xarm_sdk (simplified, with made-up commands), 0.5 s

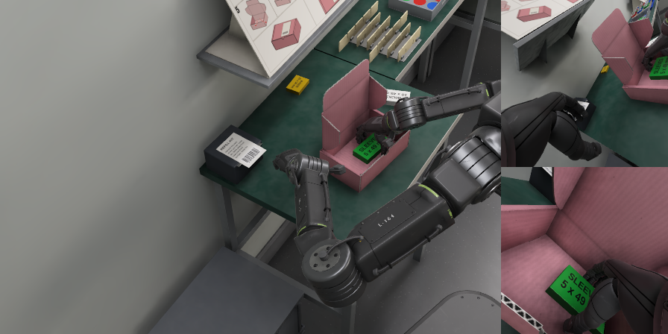R 502 -14 819, 0 0 -100, 99 12 0, 67, tips 13 -1 105, 18 79 105, 3 79 105, -11 80 102, -23 80 90. L 471 291 972, 16 -6 -98, -92 34 -18, 44, tips 13 -11 105, 17 -68 105, 4 -68 105, -11 -68 102, -23 -69 92. Base. Camera -331 964 2234, 54 -37 -76, -63 -77 -8
right.set_servo_cartesian([501.7, -14.0, 818.5, -179.8, -0.1, 96.9])
right.set_gripper_position(705)
right.move_thumb(13.1, -0.6, 104.6)
right.move_index(17.5, 78.9, 105.0)
right.move_middle(3.3, 78.9, 105.5)
right.move_ring(-10.8, 79.6, 101.9)
right.move_little(-23.2, 79.8, 89.9)
left.set_servo_cartesian([471.1, 290.7, 972.3, -169.9, -0.2, -110.3])
left.set_gripper_position(467)
left.move_thumb(13.0, -11.1, 104.5)
left.move_index(17.3, -67.7, 105.3)
left.move_middle(3.8, -68.2, 105.4)
left.move_ring(-10.8, -68.2, 102.0)
left.move_little(-23.1, -69.4, 91.8)
base.move(0.0, 0.0, 0.0)

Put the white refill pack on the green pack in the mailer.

right.set_servo_cartesian([473.2, -27.8, 900.3, -192.0, 0.0, 97.0])
right.set_gripper_position(714)
right.move_thumb(13.1, -0.7, 104.6)
right.move_index(17.5, 79.0, 105.0)
right.move_middle(3.4, 79.0, 105.4)
right.move_ring(-10.8, 79.8, 101.8)
right.move_little(-22.9, 79.4, 89.8)
left.set_servo_cartesian([471.0, 290.6, 972.3, -169.8, -0.2, -110.3])
left.move_index(17.7, -67.4, 105.3)
left.move_middle(3.8, -68.1, 105.3)
left.move_ring(-10.8, -67.5, 102.0)
left.move_little(-23.2, -69.1, 91.9)
base.move(-0.1, 0.0, 0.0)
